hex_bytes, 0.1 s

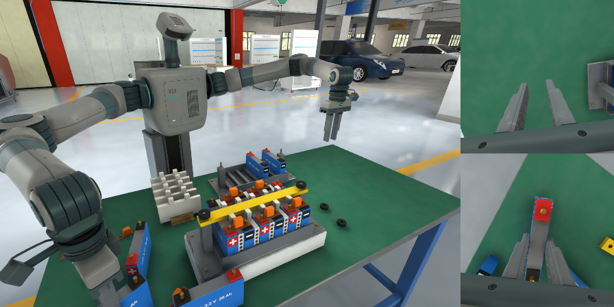R -243 457 273, 0 100 0, -75 0 66, 27. L 436 360 928, 0 100 0, -91 0 -42, 32. Base. Camera 538, -1 42 91, 100 2 0

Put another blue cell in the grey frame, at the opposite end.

7FC8047BC800800800FF2800800800800800800C06800800800
